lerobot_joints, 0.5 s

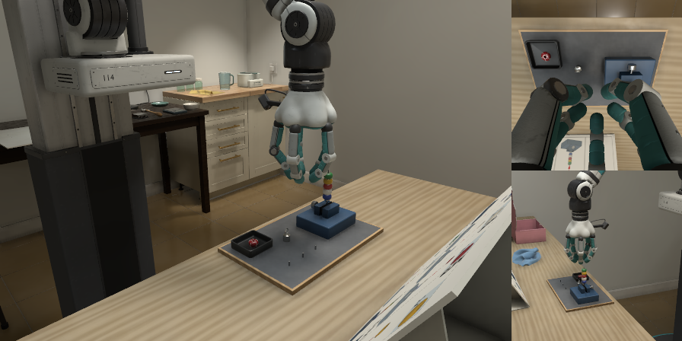R joints -4 44 95 0 42 -26, 629 46 138, 0 0 -100, 87 50 0, 27, tips 0 -22 147, 21 -7 147, 13 18 147, -13 18 146, -20 -6 147. Torso joints 791. Camera 976 -510 368, -60 73 -33, 77 64 -2
{"j1.pos": -4.4, "j2.pos": 43.6, "j3.pos": 94.8, "j4.pos": 0.3, "j5.pos": 41.6, "j6.pos": -25.6, "grip.pos": 17, "thumb_x.pos": 0.0, "thumb_y.pos": -21.7, "thumb_z.pos": 146.8, "index_x.pos": 20.9, "index_y.pos": -6.5, "index_z.pos": 146.9, "middle_x.pos": 12.7, "middle_y.pos": 17.6, "middle_z.pos": 147.0, "ring_x.pos": -12.7, "ring_y.pos": 17.6, "ring_z.pos": 146.2, "little_x.pos": -20.2, "little_y.pos": -6.2, "little_z.pos": 146.6, "t1.pos": 791.0}

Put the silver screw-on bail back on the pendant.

{"j1.pos": -0.8, "j2.pos": 51.3, "j3.pos": 94.8, "j4.pos": 0.1, "j5.pos": 33.9, "j6.pos": -29.0, "grip.pos": 17, "thumb_x.pos": 0.0, "thumb_y.pos": -21.4, "thumb_z.pos": 146.9, "index_x.pos": 20.9, "index_y.pos": -6.8, "index_z.pos": 146.9, "middle_x.pos": 13.4, "middle_y.pos": 17.3, "middle_z.pos": 147.1, "ring_x.pos": -12.8, "ring_y.pos": 17.7, "ring_z.pos": 146.2, "little_x.pos": -20.3, "little_y.pos": -6.3, "little_z.pos": 146.6, "t1.pos": 791.1}
